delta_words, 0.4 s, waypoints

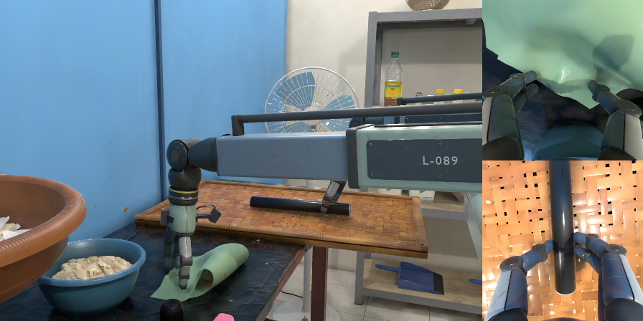R 241 365 1257, -35 93 14, 37 0 93, 27, tips 0 -21 145, 12 23 146, -12 23 146. L -130 397 889, -9 100 -1, 35 2 -94, 78, tips 0 48 146, 12 -47 147, -12 -47 147. Camera 415, 0 18 98, 100 0 0

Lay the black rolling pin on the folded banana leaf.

R left 16 up 41 near 3 ccw 4 close 15t500529485i500476491m500477492 L down 8 tipnear 1 close 1t500499500i500500501m500500500
